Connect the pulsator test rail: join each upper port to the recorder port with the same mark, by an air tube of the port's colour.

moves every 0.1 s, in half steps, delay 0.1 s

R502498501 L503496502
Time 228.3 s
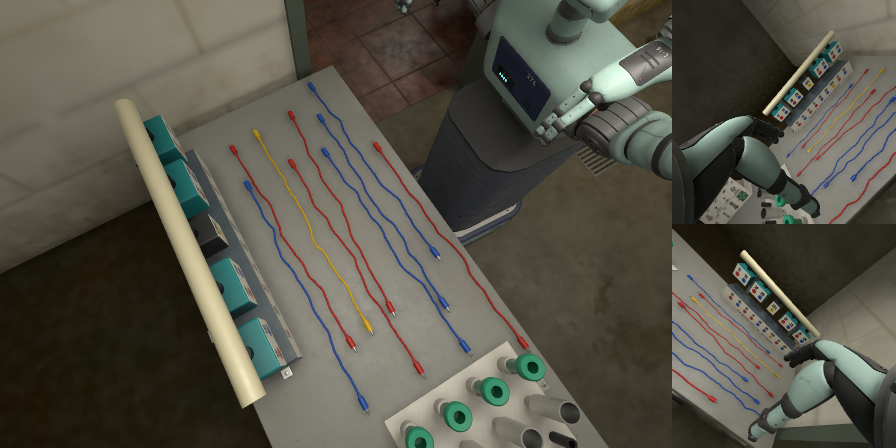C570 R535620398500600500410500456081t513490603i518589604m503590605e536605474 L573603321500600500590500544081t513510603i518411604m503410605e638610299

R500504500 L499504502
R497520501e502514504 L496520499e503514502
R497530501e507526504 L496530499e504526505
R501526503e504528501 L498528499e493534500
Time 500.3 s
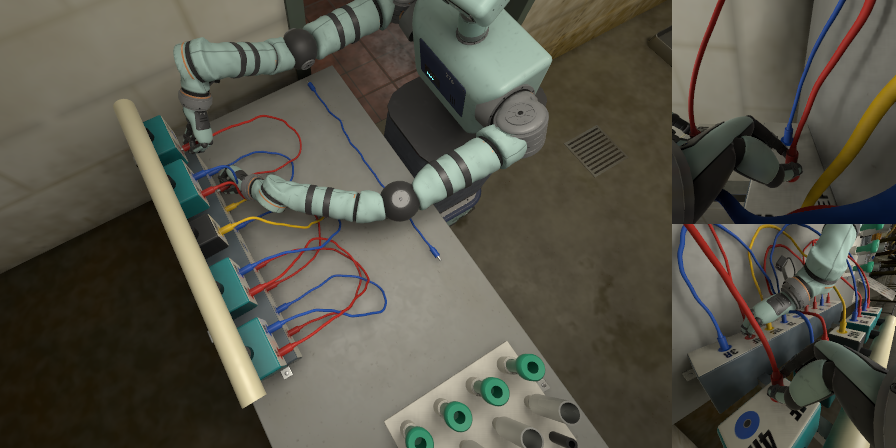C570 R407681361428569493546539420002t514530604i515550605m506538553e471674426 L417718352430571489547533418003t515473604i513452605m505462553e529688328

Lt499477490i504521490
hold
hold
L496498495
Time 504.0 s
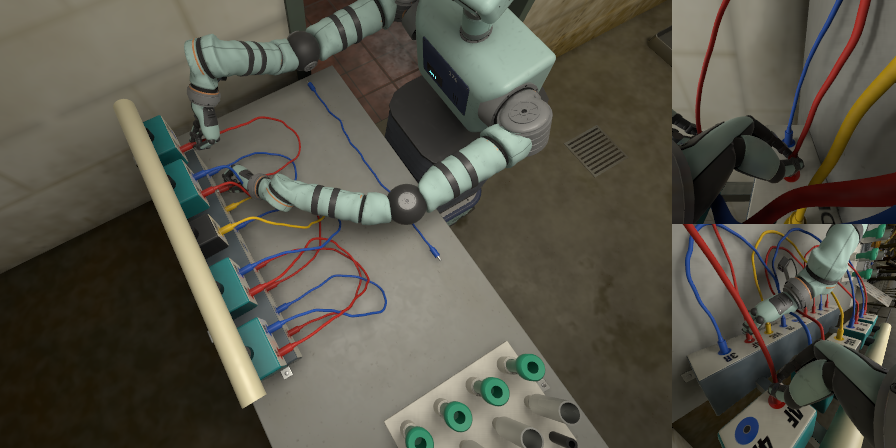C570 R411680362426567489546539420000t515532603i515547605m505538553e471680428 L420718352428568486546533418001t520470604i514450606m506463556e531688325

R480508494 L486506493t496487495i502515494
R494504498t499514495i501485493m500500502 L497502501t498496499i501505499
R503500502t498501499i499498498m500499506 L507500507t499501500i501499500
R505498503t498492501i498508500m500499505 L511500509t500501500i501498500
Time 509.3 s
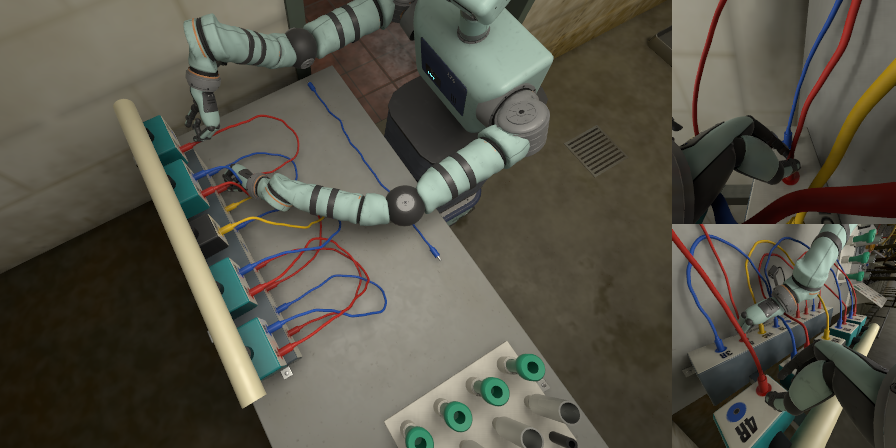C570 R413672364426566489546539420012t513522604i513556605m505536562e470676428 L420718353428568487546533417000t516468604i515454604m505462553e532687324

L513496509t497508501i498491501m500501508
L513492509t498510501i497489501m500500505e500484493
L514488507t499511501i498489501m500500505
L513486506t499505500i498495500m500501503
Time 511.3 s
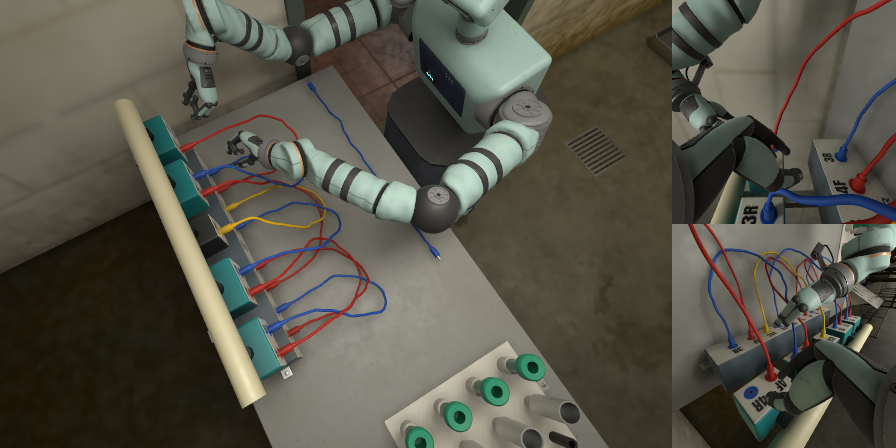C570 R413665375426566489546539420012t513522604i513556605m505536562e468677432 L434683358428568486547533418012t512478604i513443605m505463562e541654311

L530418517
L523432515
L515458510
L507482504
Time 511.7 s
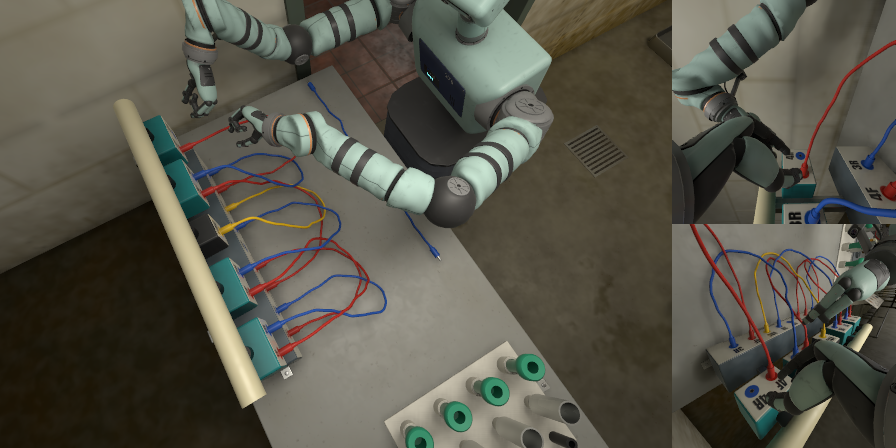C570 R413665375426566490546539420012t513522604i513556605m505536562e468677432 L439669361428568486547533418012t512478604i513443605m505463562e544647311

L503494502
hold
hold
hold
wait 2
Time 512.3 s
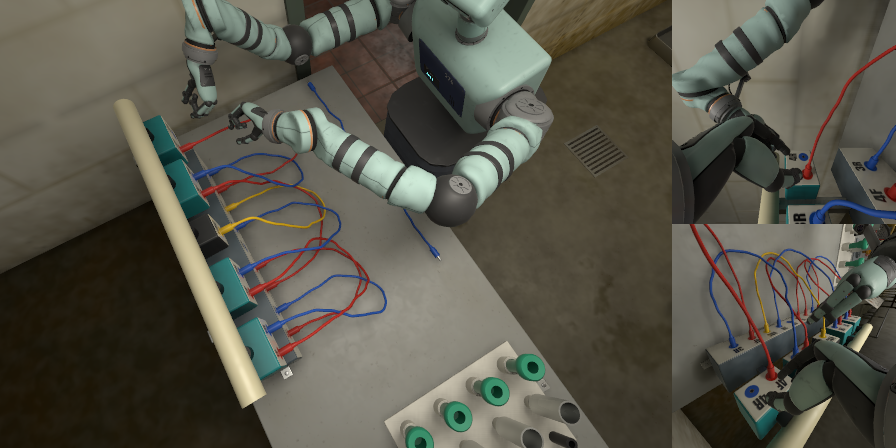C570 R413665375426566490546539420012t513522604i513556605m505536562e468677432 L439668361428568486547533418012t512478604i513443605m505463562e544646311

L501500498
hold
hold
hold
B497500500
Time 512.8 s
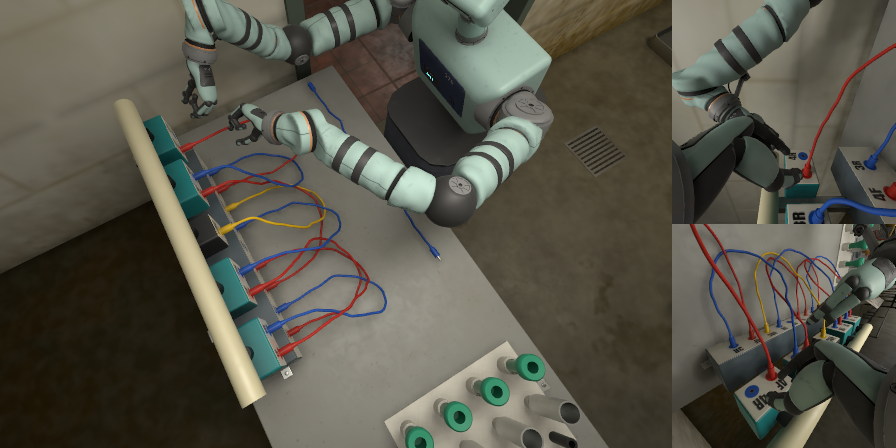C570 R413665375426566490546539420012t513522604i513556605m505536562e468677432 L439669360428568486547533418012t512478604i513443605m505463562e544646311

B487500500
B473500500
B461499500
B451499500
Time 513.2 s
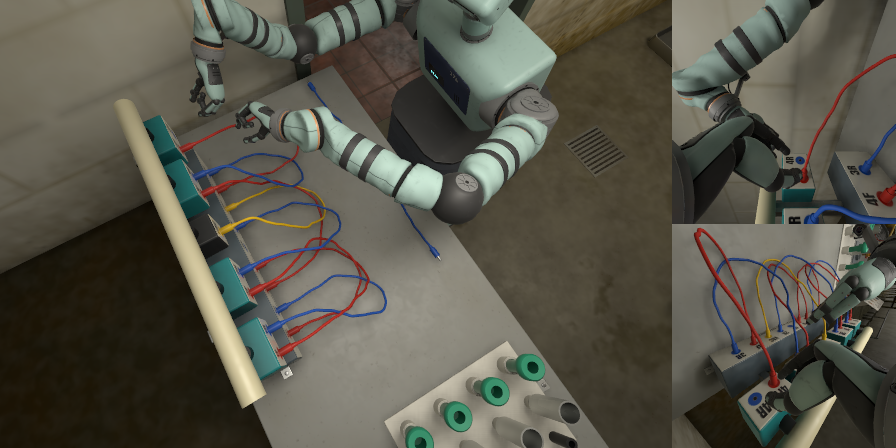C570 R419666379426567490546539420012t513522604i513556605m505536562e473677435 L445670364428568486547533418012t512478604i513443605m505463562e550646314

B444499500
B440499500
B441499500
B445499500
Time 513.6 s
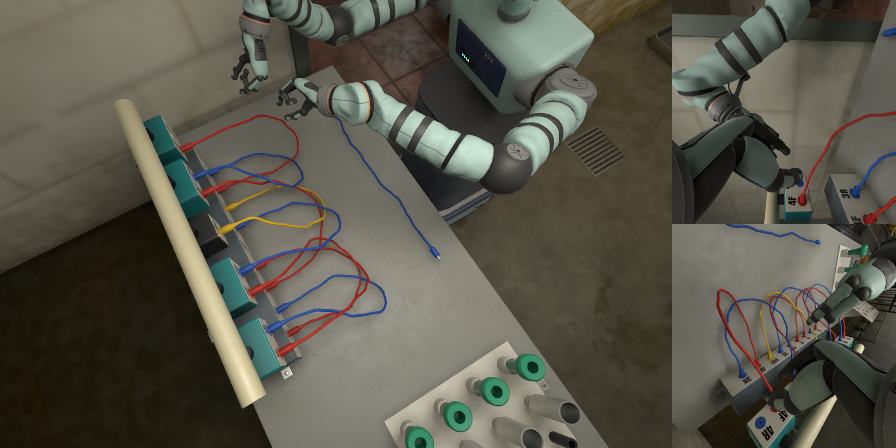C570 R442665393426566490546539420012t513522604i513556605m505536562e494677448 L468668378428568486547533418012t512478604i513443605m505463562e570646326

B452499500
B462499500
B475500500
B489500500
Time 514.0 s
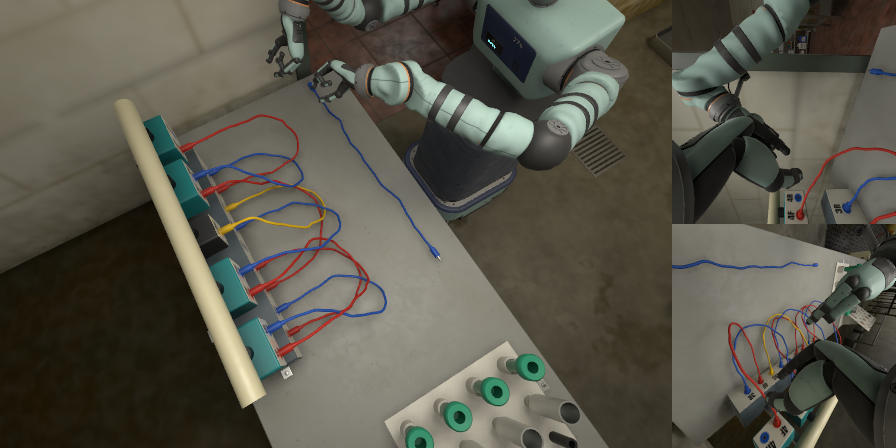C570 R459664403426566489546539420012t513522604i513556605m505536562e512676458 L485668388428568486547533418012t512478604i513443605m505463562e588646337

hold
hold
hold
hold
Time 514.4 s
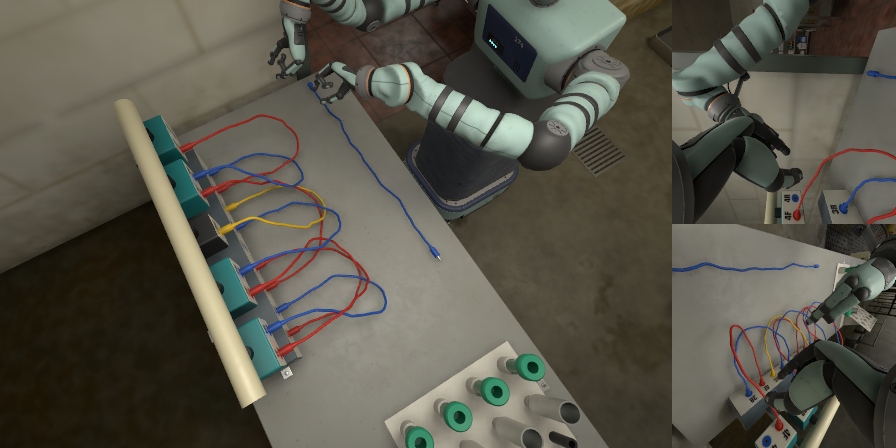C570 R458666402426567490546539420012t513522604i513556605m505536562e514677460 L484670388428568486547533418012t512478604i513443605m505463562e590647339

hold
hold
hold
hold
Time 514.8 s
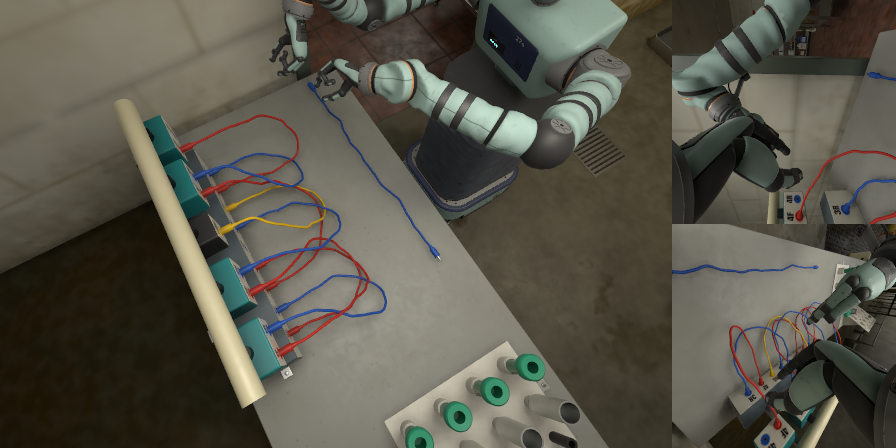C570 R460665403426566490546539420012t513522604i513556605m505536562e514677460 L485668388428568486547533418012t512478604i513443605m505463562e591646339

hold
R507500507499506502500 L513500494500494500500
R510504514496512502500 L524504482499486497500
R513512520493520503500 L539510466497478493500
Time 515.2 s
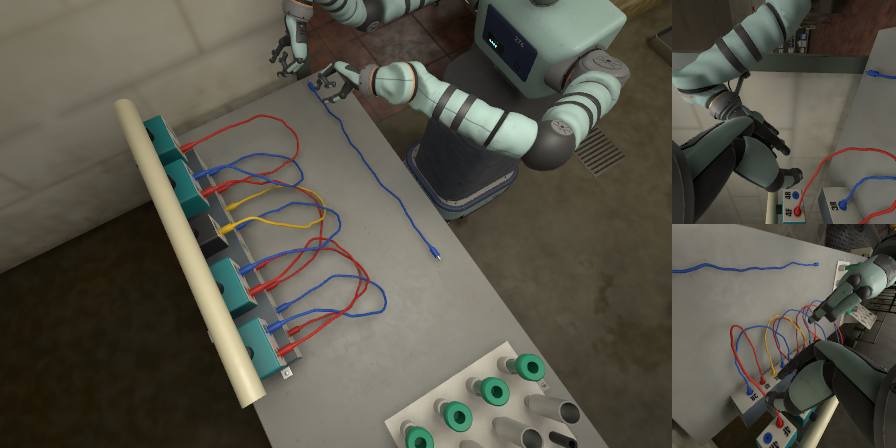C570 R460666404425566492543539419012t513522604i513556605m505536562e514678460 L487669387429568483550532419012t512478604i513443605m505463562e592646338

R513518528492530502500 L550514454497470493500
R512520529492534502500 L554518447497466493500
R514522530491534503500 L555518445498464492500
R515522531491536503500 L556518444497462491500
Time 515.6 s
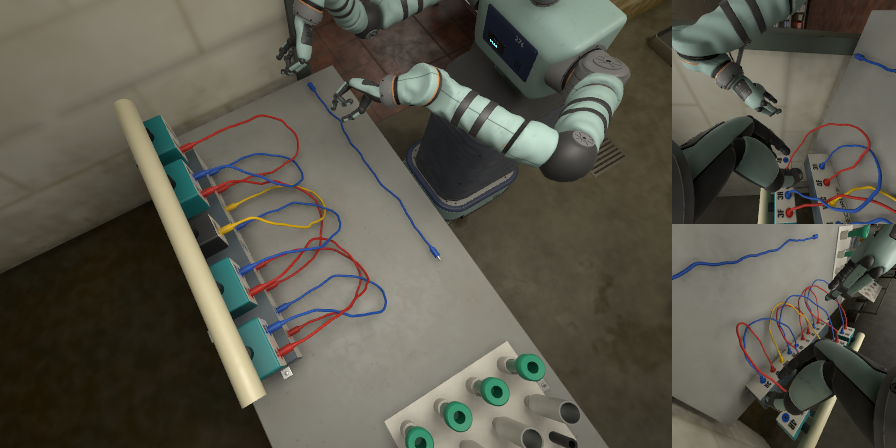C570 R462670410423564504523534409012t513522604i513556605m505536562e514687464 L497673375438571467568528432012t512478604i513443605m505463562e599646332

R512522532491536503500 L556518444497462491500
R512522532491536503500 L556518444497462491500
R514522530492536502500 L554520442497462491500
R514522530492534502500e513536502 L554520442497464491500e524490492
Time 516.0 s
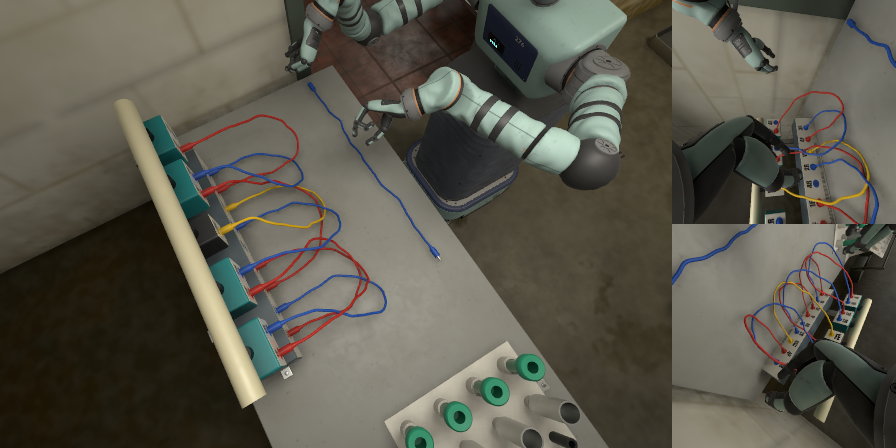C570 R465676418426563523492526404012t513522604i513556605m505536562e516698468 L511679360457574448588522457012t512478604i513443605m505463562e609645327

R512522532491534503500 L556520441497462491500e523488494
R512520532491536503500 L554518442497462491500
R512520532492536505500 L556518444498462489500
R511522531492536505500 L554520442498462489500
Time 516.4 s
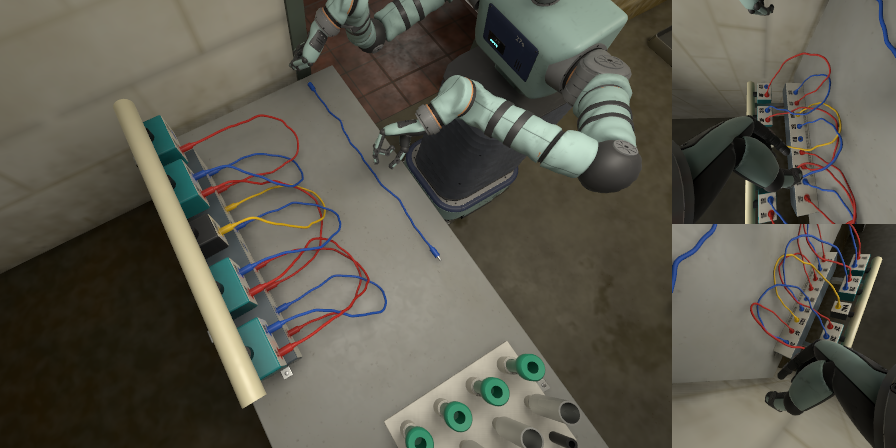C570 R467681425431563536469519407012t513522604i513556605m505536562e519704469 L522683348474574438597516480012t512478604i513443605m505463562e614643325

R512522529491536503500 L553520441497462491500
R512522532492536502500 L554520440497462491500
R512520532492534502500 L556520441498462489500
R511520531491534503500 L556520441498462489500
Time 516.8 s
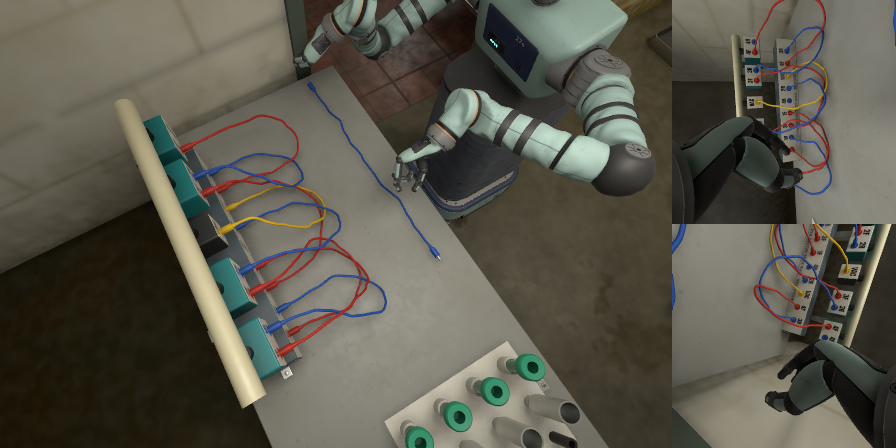C570 R470687432442565549445512418012t513522604i513556605m505536562e523711469 L535688335498574433599510508012t512478604i513443605m505463562e619643324

R510520533491536503500 L554520442497462491500e511498498
R510520533492536505500 L554520442497462491500e510494499
R511522531492536505500 L553520441498464489500e509502497
R511526531491532503500 L551526445497466491500
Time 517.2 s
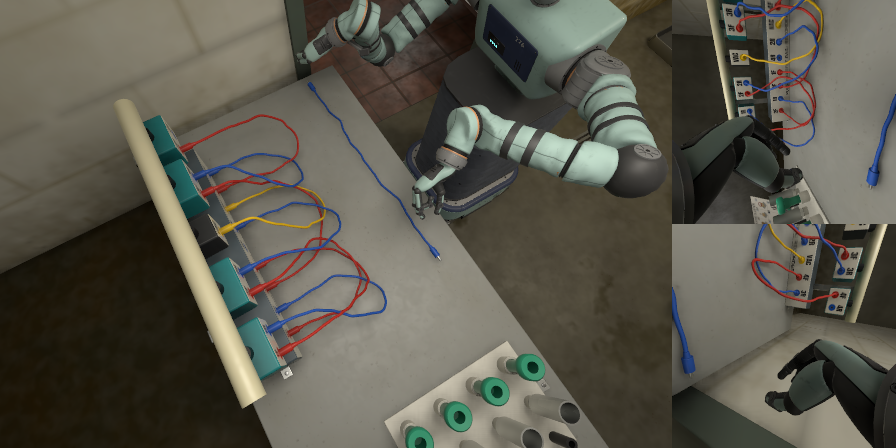C570 R472692439454567558424504435012t513522604i513556605m505536562e527717468 L547693321521572434594504535012t512478604i513443605m505463562e623642323

R510538528492528502500 L546536451497470491500
R505556518496520502500 L531556468499478494500
R502576511499510502500 L515574484499488497500
R501584506e513534554 L505582496
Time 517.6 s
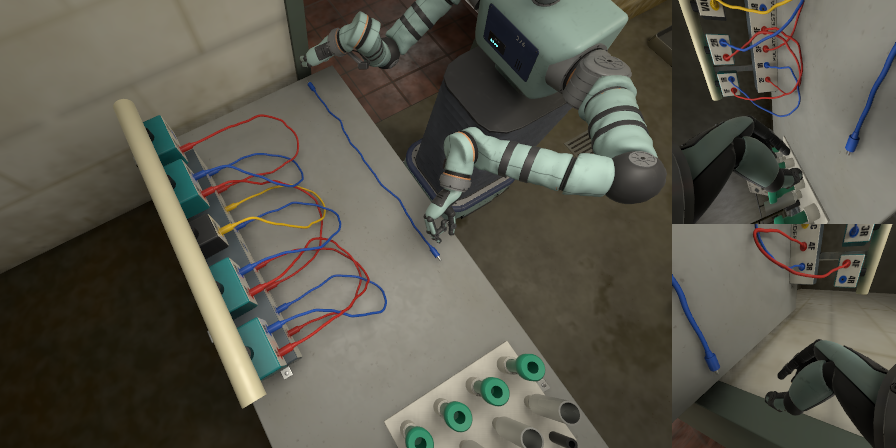C570 R474703444464569563413500450012t513522604i513556605m505536562e532723471 L556704312537570439585500552012t512478604i513443605m505463562e624645321

R502576504498502499500e508526550 L501576503
R502552504 L502552504
R502526501 L503526502
R502508501
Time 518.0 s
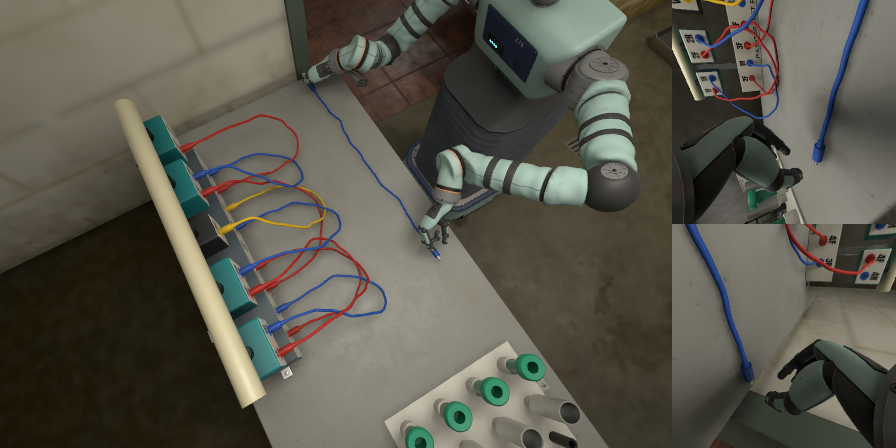C570 R474719444465570563413500451012t513522604i513556605m505536562e535730481 L556719311538570439585500553012t512478604i513443605m505463562e620653320

hold
L501498503
hold
hold
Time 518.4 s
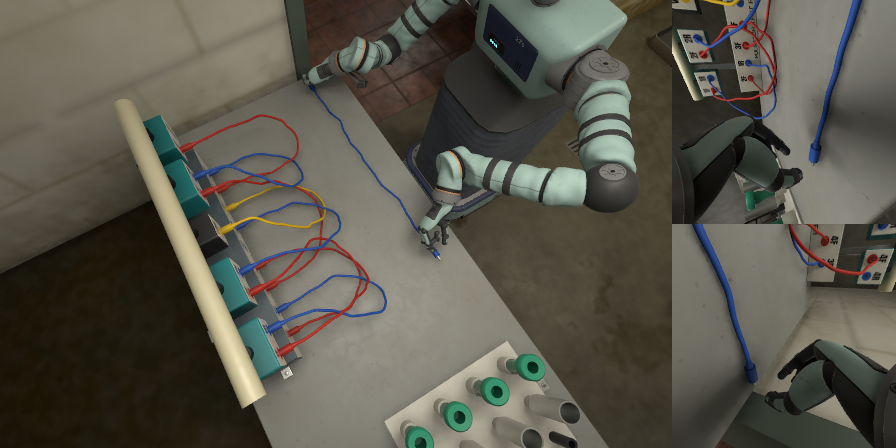C570 R474719444465570563413500451012t513522604i513556605m505536562e535730482 L556719312538570439585500553012t512478604i513443605m505463562e620654320

hold
L501494503
R500496500 L499494502
hold
hold
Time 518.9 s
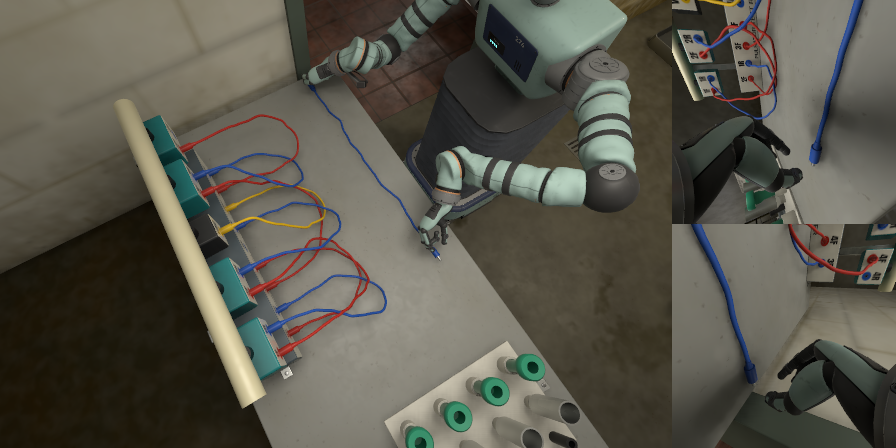C570 R474719444465570562413500451012t513522604i513556605m505536562e535730481 L556719312538570439585500553012t512478604i513443605m505463562e619653320

hold
R502510501500498500500 L503508499
R501526498500494500500 L502522494500502500500
R499534497500494500500 L502530494500504500500e490514501
